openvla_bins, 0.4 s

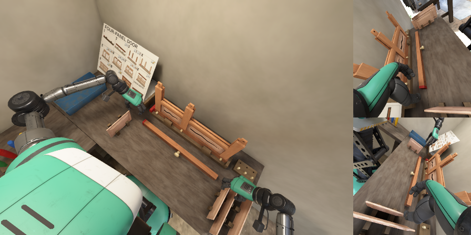R 238 331 695, -10 55 83, -71 -63 33, 48, tips 15 15 124, 24 78 126, 6 79 126, -10 40 66, -22 39 60. L -232 -41 874, -15 51 85, -95 -32 2, 48, tips 15 -16 125, 24 -78 125, 6 -78 126, -10 -40 66, -22 -39 60. Base. Camera 964, 12 -49 -87

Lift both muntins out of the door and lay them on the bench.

111 69 140 124 156 178 127 128 128 128 128 128 128 128 128 128 128 128 128 128 128 128 177 119 108 131 97 77 126 128 128 128 128 128 128 128 128 128 128 128 128 128 128 128 128 128 128
